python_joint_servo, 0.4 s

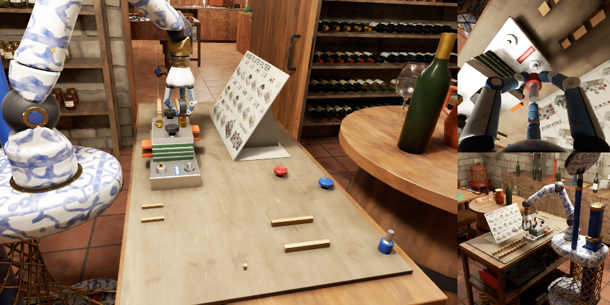R joints -24 19 12 107 -5 56 20, 415 233 123, -1 -1 -100, 96 29 -1, 19, tips 0 -17 146, 16 9 146, -16 9 146. Torso joints 483. Base. Camera 324 -760 479, 22 86 -45, 97 -23 4
arm.servo_j([-0.411, 0.328, 0.204, 1.862, -0.080, 0.969, 0.354])
arm.gripper.move(0.019)
arm.move_thumb(0.000, -0.017, 0.146)
arm.move_index(0.016, 0.009, 0.146)
arm.move_middle(-0.016, 0.009, 0.146)
torso.move(0.483)
base.move(0.000, 0.000, 0.000)

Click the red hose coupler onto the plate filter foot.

arm.servo_j([-0.414, 0.328, 0.214, 1.901, -0.085, 0.931, 0.329])
arm.gripper.move(0.004)
arm.move_thumb(0.000, -0.008, 0.142)
arm.move_index(0.005, 0.002, 0.141)
arm.move_middle(-0.006, 0.003, 0.141)
